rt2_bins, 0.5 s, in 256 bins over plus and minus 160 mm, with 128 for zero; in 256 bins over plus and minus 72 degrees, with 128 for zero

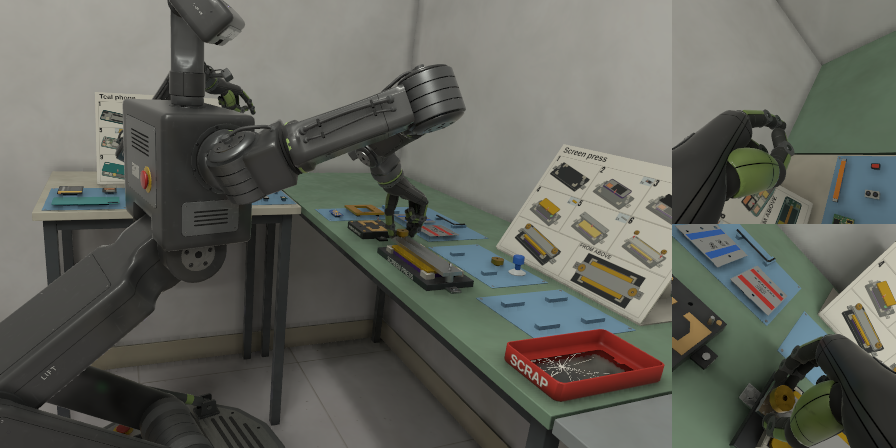R 473 -141 53, 1 -2 -100, 100 -6 1, 34, tips 15 22 125, 23 72 126, 6 71 125, -10 41 65, -21 39 59. L 327 468 230, 31 15 -94, -85 -39 -34, 0, tips 33 -78 94, 29 -110 121, 5 -40 64, -10 -37 59, -22 -38 55. Base. Camera -331 -1019 403, 55 78 -28, 83 -55 8

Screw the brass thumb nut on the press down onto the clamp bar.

0 127 128 127 128 130 201 183 128 133 127 128 125 128 128 126 127 128 128 128 128 128 129 128 128 128 128 128 128 255 128 128 128 128 128 128 128 128 128 128 128 128 128 128 128 128 128 128
